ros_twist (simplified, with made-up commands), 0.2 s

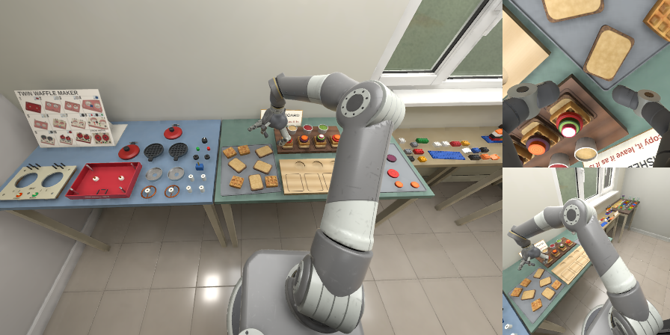R 704 78 121, 1 2 -100, 63 77 2, 57, tips 0 -41 164, 30 125 157, 0 39 167, -30 125 157. Base. Camera 15 159 778, 61 2 -79, 4 -100 0

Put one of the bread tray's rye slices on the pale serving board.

twist: {linear: {x: 0.027, y: 0.052, z: -0.018}, angular: {x: 0.00, y: 0.00, z: -0.51}}
gripper: {position: 0.057}
thumb: {thumb_x: 0.000, thumb_y: 0.000, thumb_z: 0.000}
index: {index_x: 0.000, index_y: 0.000, index_z: 0.000}
middle: {middle_x: 0.000, middle_y: 0.000, middle_z: 0.000}
ring: {ring_x: 0.000, ring_y: 0.000, ring_z: 0.000}
cmd_vel: {linear: {x: 0.000, y: 0.000}, angular: {z: 0.00}}
